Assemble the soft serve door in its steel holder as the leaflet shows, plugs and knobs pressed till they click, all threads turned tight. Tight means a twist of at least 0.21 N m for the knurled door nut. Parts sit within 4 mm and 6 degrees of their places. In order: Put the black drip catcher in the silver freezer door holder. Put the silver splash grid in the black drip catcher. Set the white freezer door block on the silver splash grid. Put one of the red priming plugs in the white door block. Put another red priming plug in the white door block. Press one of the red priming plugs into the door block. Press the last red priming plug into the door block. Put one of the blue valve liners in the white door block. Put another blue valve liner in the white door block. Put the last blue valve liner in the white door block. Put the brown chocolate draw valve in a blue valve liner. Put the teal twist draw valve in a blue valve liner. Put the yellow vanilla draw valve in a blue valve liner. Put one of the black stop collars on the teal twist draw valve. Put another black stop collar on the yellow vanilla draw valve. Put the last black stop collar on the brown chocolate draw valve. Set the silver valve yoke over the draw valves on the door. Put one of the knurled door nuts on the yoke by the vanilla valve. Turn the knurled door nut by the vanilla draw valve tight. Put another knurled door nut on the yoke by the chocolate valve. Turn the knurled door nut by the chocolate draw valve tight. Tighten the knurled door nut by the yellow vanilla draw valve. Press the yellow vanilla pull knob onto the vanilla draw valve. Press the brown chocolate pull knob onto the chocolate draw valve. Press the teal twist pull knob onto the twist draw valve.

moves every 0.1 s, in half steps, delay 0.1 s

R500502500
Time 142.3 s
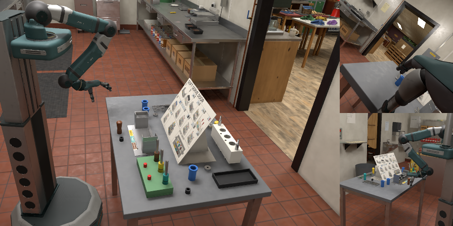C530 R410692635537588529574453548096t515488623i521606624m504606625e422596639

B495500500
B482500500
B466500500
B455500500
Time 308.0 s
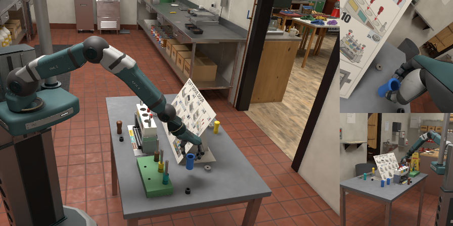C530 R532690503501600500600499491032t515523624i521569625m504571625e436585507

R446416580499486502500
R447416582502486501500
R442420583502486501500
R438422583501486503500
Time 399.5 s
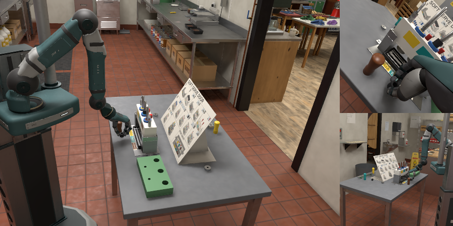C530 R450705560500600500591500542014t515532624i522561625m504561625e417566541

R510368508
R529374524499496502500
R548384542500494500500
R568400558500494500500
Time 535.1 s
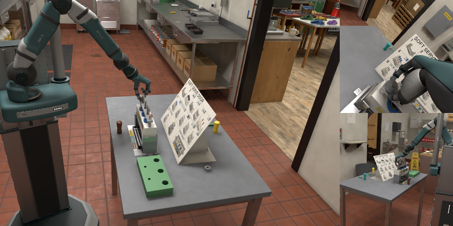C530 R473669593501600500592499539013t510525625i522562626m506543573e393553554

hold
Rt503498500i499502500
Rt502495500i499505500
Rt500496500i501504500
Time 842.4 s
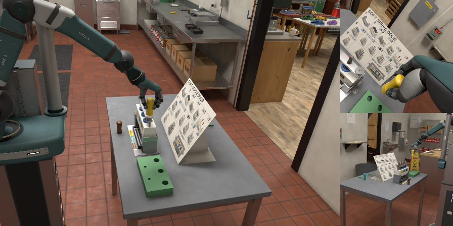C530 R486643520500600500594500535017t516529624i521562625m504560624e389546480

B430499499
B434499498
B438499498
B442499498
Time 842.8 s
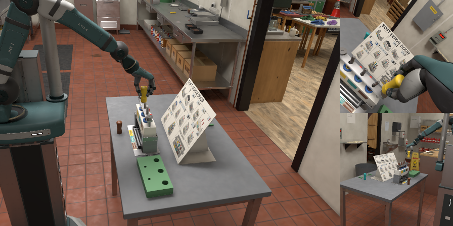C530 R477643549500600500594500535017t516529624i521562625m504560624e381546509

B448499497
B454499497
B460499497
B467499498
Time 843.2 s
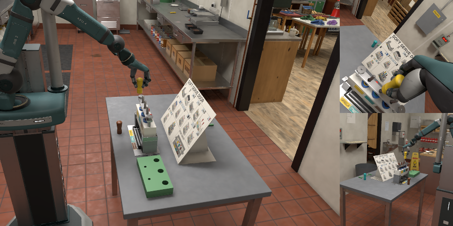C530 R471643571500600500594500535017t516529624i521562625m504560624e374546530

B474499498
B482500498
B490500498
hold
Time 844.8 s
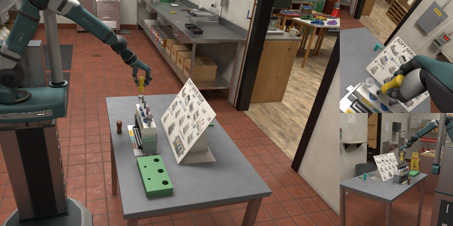C530 R473648582499600502595501531017t515529624i521562625m504560625e377549544

R504510499500502500500
R500504498
R500502498
hold
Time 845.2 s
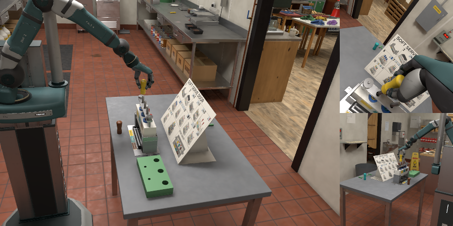C530 R475650582498600503596501529017t515529624i521562625m504560625e379550545

hold
R500504498498498498500
R500506498496496499500
R500508498496494499500
R500508498496494499500
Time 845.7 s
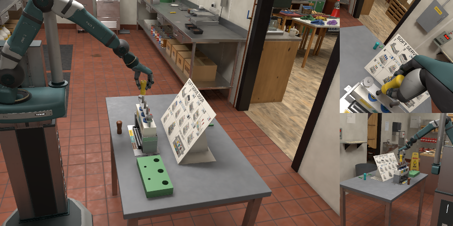C530 R475651582499600501595501531017t515529624i521562625m504560625e380550545

R500510498
R500510498
R500512500
R500512500
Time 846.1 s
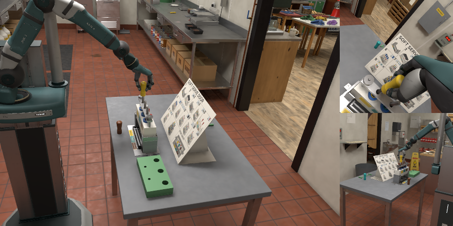C530 R475653581499600499594501533017t515529624i521562625m504560625e380551545

R500514500
R498514498
R498514500
R500512500
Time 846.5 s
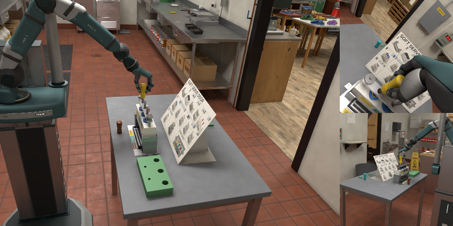C530 R475656581499600499594501533017t515529624i521562625m504560625e382551545

R500512500
R500512498
R500514500
R500512500
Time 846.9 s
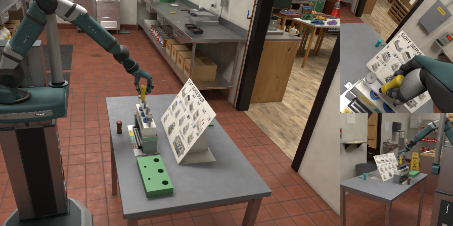C530 R475658581499600499594501533017t515529624i521562625m504560625e383552546

R498510500t502509498m500497499
R500502498t502511497i499492498m500497498
hold
hold
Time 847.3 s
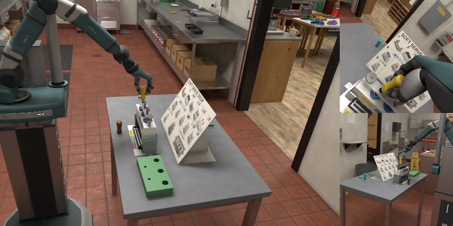C530 R475658581499600499594501533016t516529624i521562625m504560625e383552546

hold
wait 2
R498502498
Rt501516495i500488496m500495498
R500504498t501517495
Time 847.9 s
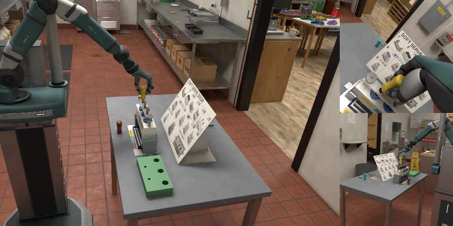C530 R475658581499600499594501533016t516530624i521562625m504560624e383552546

R500508500t501518495i499487496
R500510500m501495498
R500512498t501520494i499486495m501494498
R500516498t502522492i499484494
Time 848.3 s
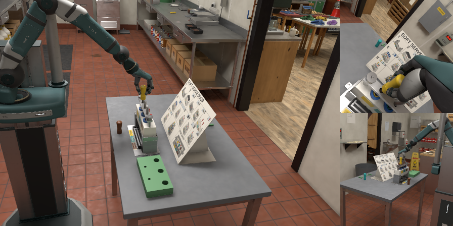C530 R475658581500600500594500533015t516530624i521561625m504559624e383552546

R498518498t502525491i499482493m500493497
hold
hold
Rm501493497
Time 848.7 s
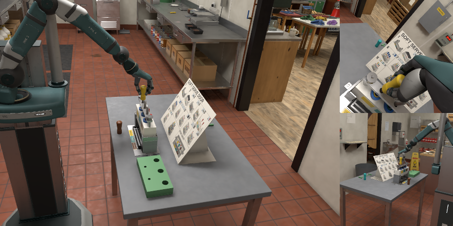C530 R475659582500600500594500533015t515531624i520561625m504559624e383553546

hold
hold
R502502500500500500500
hold
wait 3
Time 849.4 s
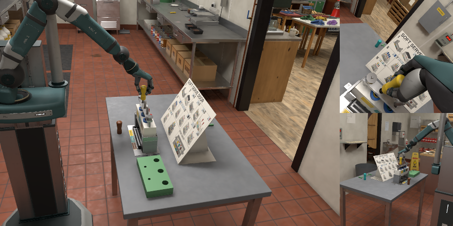C530 R475658582500600500594500533015t515530624i520561625m504559624e383553546

hold
R500502500
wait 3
R500504498t501515495i500489496m500496498
R497512496t500503500i500498500m500499500
R497516496t500498500i500502500m500502500
Rt500496500i500504500m500504500
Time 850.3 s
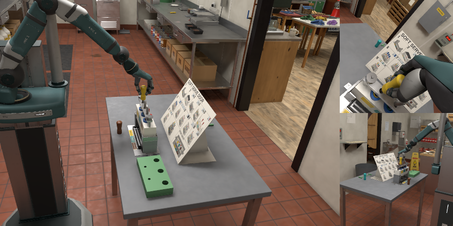C530 R475659582500600500594500533017t515529624i520562626m504559625e383553546

R500508498500500502500t500493500i500508500m500510500
Rt500489500i500512500m500513501
R500502500500500500500t500493500i500509500
R500502500t500497500i501504500
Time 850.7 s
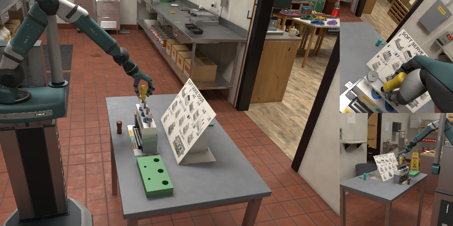C530 R475660581499600499594501533036t515521624i520572625m504571625e384553546

hold
hold
R500492500
R500474500
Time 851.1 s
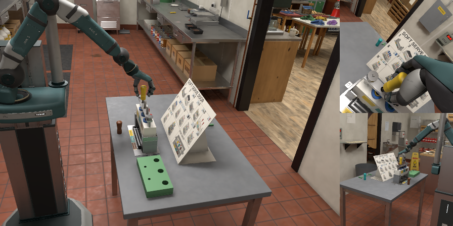C530 R475660581499600499594501533040t515519624i521574625m504574625e384553546

R494448499
R481414498
R456406495500498500500t500495500i500505500m500506500
R414436491500496500500
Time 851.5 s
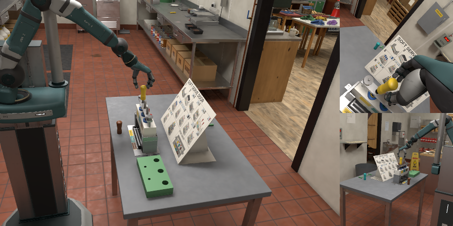C530 R472646581500600500594500533040t515519624i521574625m504574625e378549544

R385484488500494500500
R381534487500494502500
R404576489500496502500
R444612495
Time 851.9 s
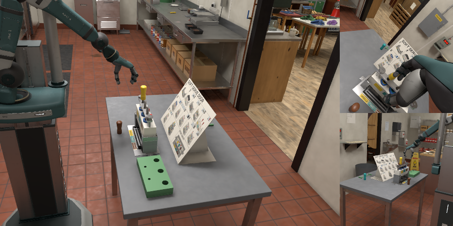C530 R450646578500600500593500537050t515515624i521579625m504580625e359542538

R476630501498498502500
R492640502
R496634501
R498618498
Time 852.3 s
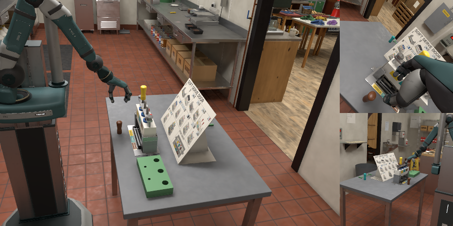C530 R445673577499600499593501538050t515515624i521579625m504580625e371546544

R498596498
R500566500
R500538500
R498518500
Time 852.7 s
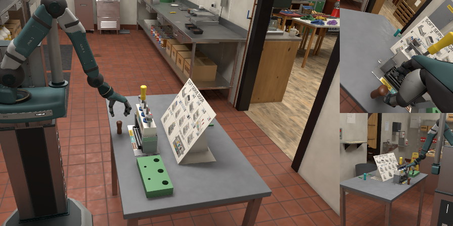C530 R445690577499600499593501538050t515515624i521579625m504580625e387556550

hold
hold
hold
R500516500
R500532500t500506500i500495500m500495500
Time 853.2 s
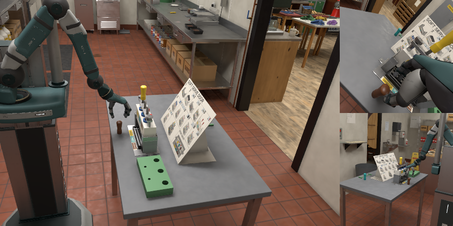C530 R445692577499600500593501538050t515515624i521579625m504580625e389558551

R502550500
R500560498i500495500m500495500
R500558498t500503500m500499500
R500550500t501507499i500496499m500498499
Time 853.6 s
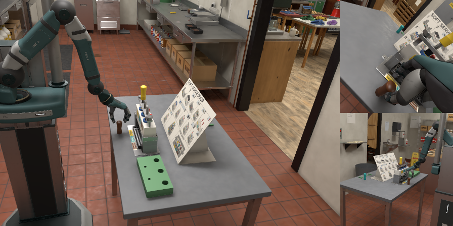C530 R445701577499600499593501538040t515520624i521574626m504575625e396564553

R498538500t500501500i500498500m500499500
R498526500t500505499i500495499m500497499
Rt500498500i500501500m500498500
R500506498i500501500
